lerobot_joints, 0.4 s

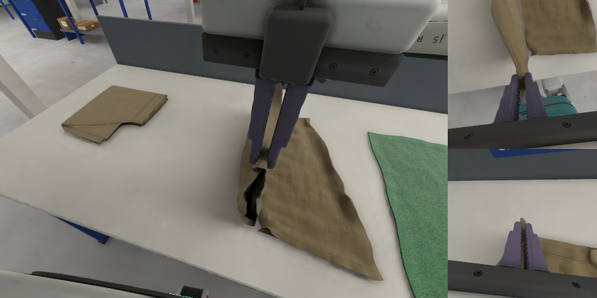R joints 111 24 -119 74 -83 36 61, 712 -83 955, 61 32 -73, -1 -91 -40, 6. L joints 120 10 -79 100 -57 99 85, 304 -16 1063, -1 0 -100, -17 -99 0, 10. Torso joints 279. Base. Head 9 49. Camera 147 12 1245, 65 10 -75, 15 -99 0
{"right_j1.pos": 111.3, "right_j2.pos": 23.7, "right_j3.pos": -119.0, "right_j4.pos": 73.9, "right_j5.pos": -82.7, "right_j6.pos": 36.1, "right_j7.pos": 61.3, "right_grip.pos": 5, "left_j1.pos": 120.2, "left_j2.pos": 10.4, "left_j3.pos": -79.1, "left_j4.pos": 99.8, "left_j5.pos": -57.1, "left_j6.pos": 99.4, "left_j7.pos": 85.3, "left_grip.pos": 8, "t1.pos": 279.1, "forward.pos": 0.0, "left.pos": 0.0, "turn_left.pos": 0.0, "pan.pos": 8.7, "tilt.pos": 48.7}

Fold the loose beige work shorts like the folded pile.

{"right_j1.pos": 108.3, "right_j2.pos": 17.4, "right_j3.pos": -115.4, "right_j4.pos": 67.5, "right_j5.pos": -79.9, "right_j6.pos": 37.5, "right_j7.pos": 56.2, "right_grip.pos": 6, "left_j1.pos": 120.5, "left_j2.pos": 14.1, "left_j3.pos": -79.5, "left_j4.pos": 102.7, "left_j5.pos": -56.2, "left_j6.pos": 99.7, "left_j7.pos": 88.3, "left_grip.pos": 5, "t1.pos": 279.2, "forward.pos": 0.0, "left.pos": 0.0, "turn_left.pos": -4.1, "pan.pos": 8.6, "tilt.pos": 48.7}
